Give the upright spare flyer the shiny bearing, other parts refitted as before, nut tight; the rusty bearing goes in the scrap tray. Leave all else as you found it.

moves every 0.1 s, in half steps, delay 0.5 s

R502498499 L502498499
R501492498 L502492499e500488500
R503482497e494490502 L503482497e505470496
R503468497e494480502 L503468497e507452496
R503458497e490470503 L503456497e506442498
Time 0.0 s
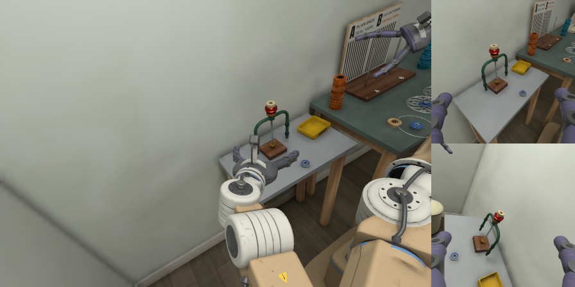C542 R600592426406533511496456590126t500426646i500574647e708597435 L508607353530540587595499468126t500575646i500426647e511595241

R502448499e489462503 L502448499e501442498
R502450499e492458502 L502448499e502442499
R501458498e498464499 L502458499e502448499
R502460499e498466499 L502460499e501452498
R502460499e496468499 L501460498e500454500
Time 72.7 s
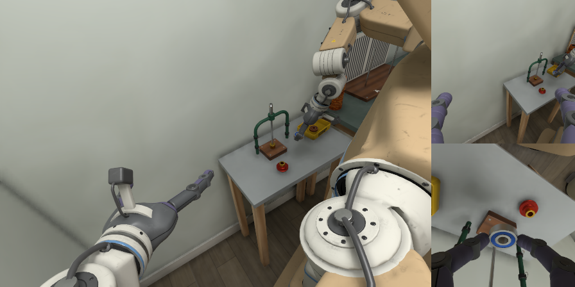C542 R547650420470593520443500418033t500475646i500524647e594561445 L461575312503539592600499498126t500575646i500426647e501551205

R453442545501504502500e492474488
R458460542501504502500
R473486529
R488508514
hold
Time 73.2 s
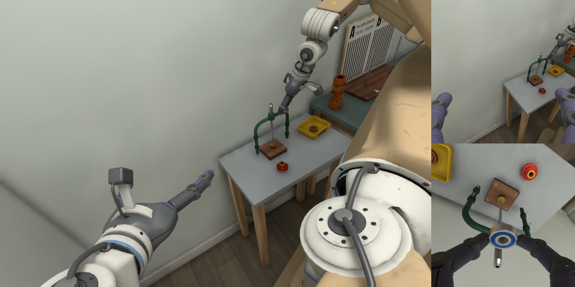C542 R534627432471593521440500420033t500475646i500524647e597543442 L461575312503539592600499498126t500575646i500426647e501551205

R502502501
hold
hold
hold
hold
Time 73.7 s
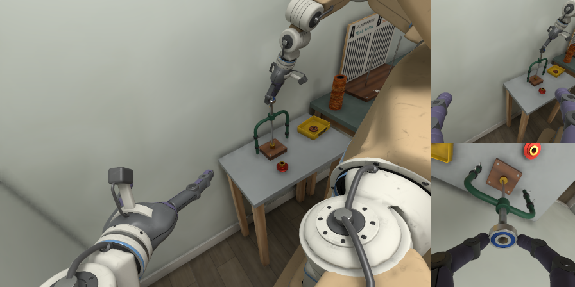C542 R527623438471593522439500421033t500475646i500524647e594542441 L461575312503540592600499498126t500575646i500426647e501551205

hold
R504498501
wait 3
R504502499
R504506499
R502510499
R502512499
R504510501t500510497i500486496
R504510501t500506498i500491497
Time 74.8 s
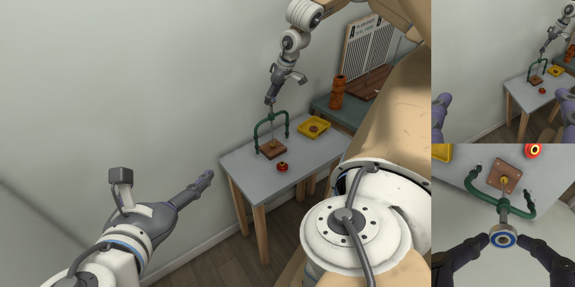C542 R527624438471593522439500421033t500475646i500524647e595542441 L461575312503540592600499498126t500575646i500426647e501551205

R504514499t500507498i500489497
R504514499t500508498i500487497
R504512499t500510497i500486496
Rt500511497i500484496
Ri500484495
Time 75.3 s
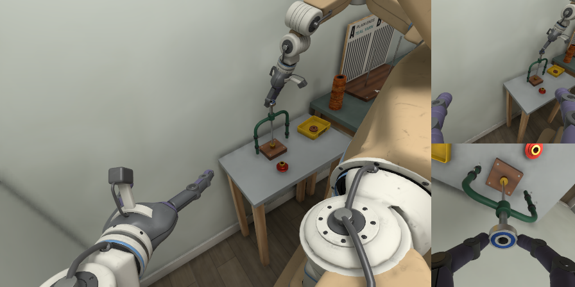C542 R527627438471593522439500421033t500475646i500524647e594545442 L461575312503539592600499498126t500575646i500426647e501551205

Rt500511497
Rt500515495i500479493
Rt500526489i500464483
R504506499t500536482i500452471
R504508499t500536482i500451470
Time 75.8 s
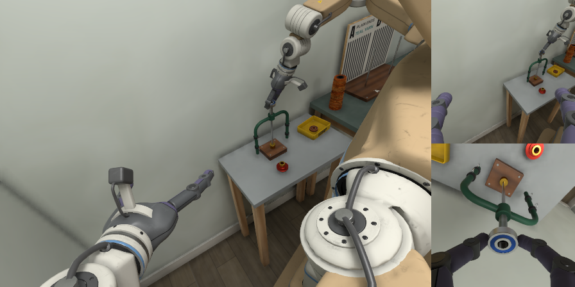C542 R527628438471593522439500421032t500475646i500524646e594545442 L461575312503540592600499498126t500575646i500426647e500551205

R504512499
R504514499
R504514499
hold
R504508499
hold
